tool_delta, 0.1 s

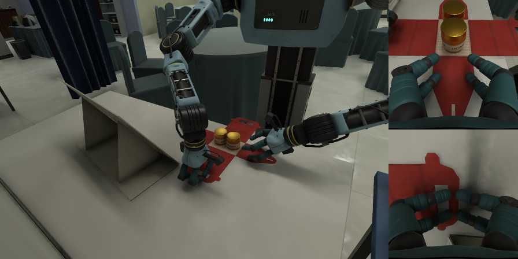R -25 505 465, 0 100 0, -58 0 -81, 5, tips 19 -10 109, 19 11 109, -19 11 109, -19 -10 109. L 162 468 558, -64 61 47, 59 0 81, 43, tips 18 30 131, 19 -29 131, -19 -30 131, -19 30 131. Base. Camera 1277, -4 56 82, 100 7 0

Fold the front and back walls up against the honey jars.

R499500499497500500496t500504497i500493496m500493496r500506496 L497500502500499500500t500500500i500500500m500496500r500501501 B500500500
